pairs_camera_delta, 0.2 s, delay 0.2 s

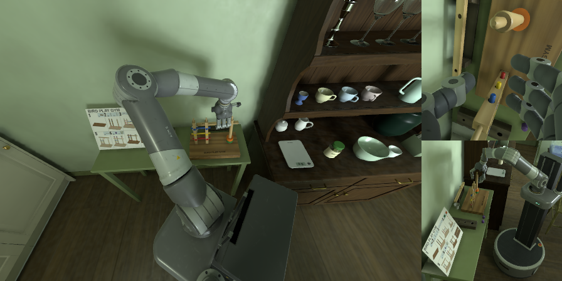R 61 -128 931, -5 37 93, 22 91 -35, 44, tips 0 -34 176, 30 33 178, 0 33 178, -30 32 178. Base. Head -62 52. Camera 1693, 0 -61 -79

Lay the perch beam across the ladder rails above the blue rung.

position x=-5 y=-43 z=+91 rotation rx=+1.0 ry=+2.4 rz=+3.1 grip=+1 thumb thumb_x=+0 thumb_y=+0 thumb_z=+0 index index_x=+0 index_y=+0 index_z=-1 middle middle_x=+0 middle_y=+0 middle_z=+0 ring ring_x=+0 ring_y=+0 ring_z=+0 | head pan=+0.1 tilt=+0.0
